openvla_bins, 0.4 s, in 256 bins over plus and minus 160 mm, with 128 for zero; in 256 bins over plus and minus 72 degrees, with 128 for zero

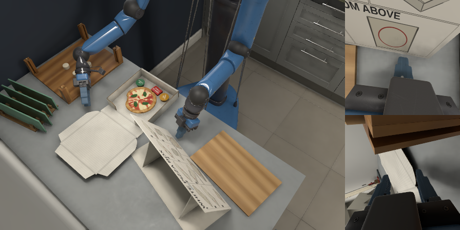R -389 -56 1314, 13 99 -9, -13 11 99, 56. L 30 85 1251, -31 72 62, -59 -66 47, 0. Base. Camera 1109, -1 -56 -83

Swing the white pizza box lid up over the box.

128 128 128 128 128 128 152 124 131 126 128 128 128 0 128 128 128
